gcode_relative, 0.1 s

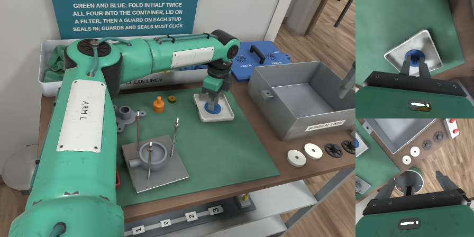R 571 -221 259, 0 0 -100, 0 -100 0, 110. L 715 89 30, -4 -9 -99, 93 -38 0, 22. Base. Camera 77 190 591, 70 1 -72, 13 -98 12

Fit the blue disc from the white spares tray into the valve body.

T2 G91 G1 X0.0 Y0.0 Z0.0 A0.0 B0.0 C0.0 S0.0
